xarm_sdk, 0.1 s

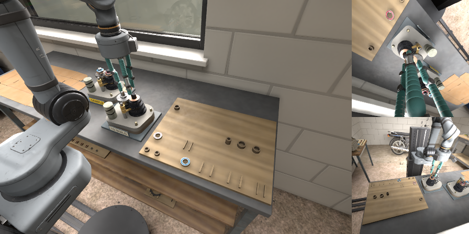R 437 -23 180, -1 -1 -100, -99 12 1, 38. Base. Camera 26 -444 557, 63 33 -70, 43 -90 -4
arm.set_servo_cartesian([437.1, -23.2, 179.9, 179.4, -0.6, -97.1])
arm.set_gripper_position(252)
base.move(0.0, 0.0, 0.0)

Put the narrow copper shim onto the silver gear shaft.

arm.set_servo_cartesian([445.0, 10.0, 176.9, 179.6, -0.2, -97.6])
arm.set_gripper_position(194)
base.move(0.0, 0.1, 0.0)
